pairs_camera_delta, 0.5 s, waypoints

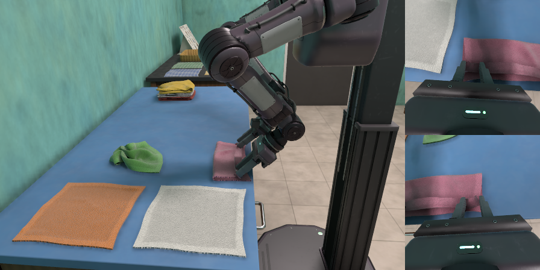R 146 28 1144, -72 60 35, 10 -41 91, 32. L 122 110 962, -67 65 36, 10 -40 91, 32. Base. Camera 1285, -4 -91 -41

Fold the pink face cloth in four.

R: position x=-2 y=-29 z=-18 rotation rx=-0.1 ry=+2.2 rz=-9.5 | L: position x=-7 y=-28 z=-23 rotation rx=-0.7 ry=+5.4 rz=-6.2
